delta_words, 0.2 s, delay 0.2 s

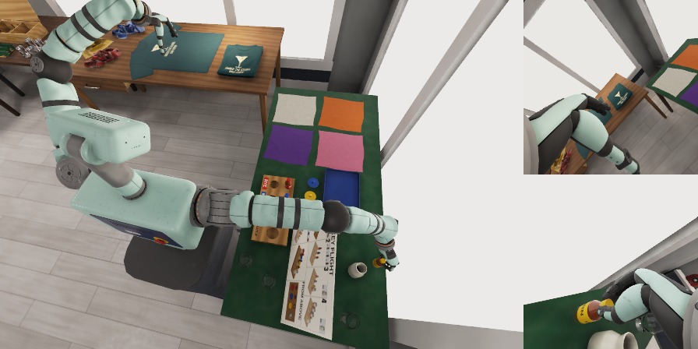R 421 1006 155, 0 100 0, 40 0 -92, 10, tips 13 27 105, 17 49 105, 4 52 105. L -350 469 791, 0 100 0, -24 0 -97, 81, tips 13 10 103, 18 -89 104, 3 -90 105. Base. Camera 1129, -5 87 49, 100 6 0

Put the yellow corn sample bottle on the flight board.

R left 17 up 35 away 55 cw 7 close 10t501520493i499488496m500492497 L left 1
